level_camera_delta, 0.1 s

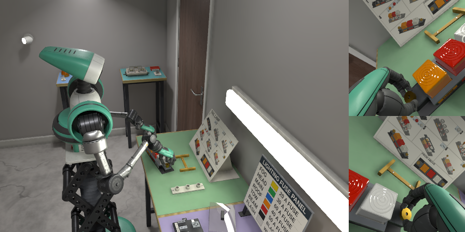R -27 1075 1446, -1 100 0, 96 0 29, 15, tips 6 33 122, 25 60 124, 7 66 125, -10 40 58, -21 40 53. L -142 1075 1684, 0 100 1, -96 0 -28, 16, tips 24 -32 123, 23 -65 126, 6 -61 124, -9 -40 60, -21 -40 54. Base. Camera 1124, 1 46 89, 100 -2 0

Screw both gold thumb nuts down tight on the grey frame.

R502501498499524500485t515531487i497488495m499479491r500501498l500501499 L500501500499524500484t492468486i498519493m500512494r500499497l500500498 B500500500
